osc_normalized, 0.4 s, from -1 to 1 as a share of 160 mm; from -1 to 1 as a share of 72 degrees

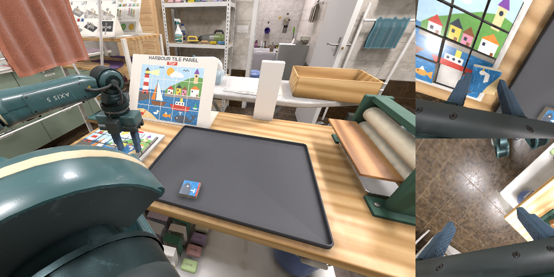R 380 -338 1097, 0 0 -100, 0 100 0, 110. L 195 559 866, 1 0 -100, 66 -75 1, 47. Base. Head 49 34. Camera 88 66 1196, 55 62 -56, 75 -66 0

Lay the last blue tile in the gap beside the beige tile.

[0.000, 0.000, 0.000, 0.000, 0.000, 0.000, -1.00, -0.346, 0.345, -0.008, 0.006, -0.004, -0.611, 0.36, 0.000, 0.000, 0.000, 0.000, 0.000]
